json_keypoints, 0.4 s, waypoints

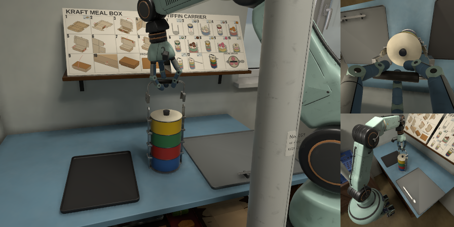R 494 179 336, -2 -20 -98, 59 79 -17, 18, tips 0 -25 146, 20 11 146, -4 2 144. Base. Camera -277 431 545, 88 -31 -37, -32 -95 3
{"arm": {"points": [496.6, 202.5, 453.5, 482.7, 163.7, 339.2, 505.4, 193.8, 332.6], "thumb": [0.0, -24.7, 146.4], "index": [19.6, 11.0, 146.5], "middle": [-3.6, 2.4, 144.2]}, "base": [0.0, 0.0, 0.000]}

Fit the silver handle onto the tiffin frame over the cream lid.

{"arm": {"points": [505.3, 204.9, 447.7, 480.7, 164.5, 335.8, 502.1, 193.8, 326.8], "thumb": [0.0, -24.4, 146.4], "index": [19.5, 11.3, 146.5], "middle": [-2.8, 1.6, 143.7]}, "base": [0.0, -0.1, 0.000]}
